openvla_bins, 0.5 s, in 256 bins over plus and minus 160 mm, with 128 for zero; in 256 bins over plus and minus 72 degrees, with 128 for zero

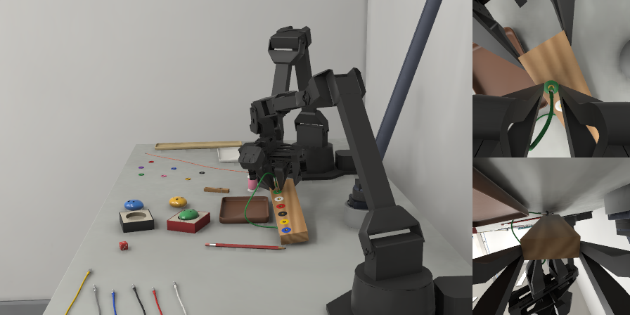R 111 64 1615, 5 41 -91, 99 -16 -2, 60. L 96 68 1564, 17 89 42, 86 7 -50, 19. Camera 527, -2 -97 -24

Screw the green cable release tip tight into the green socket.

128 128 128 128 128 128 214 128 128 128 128 128 128 4
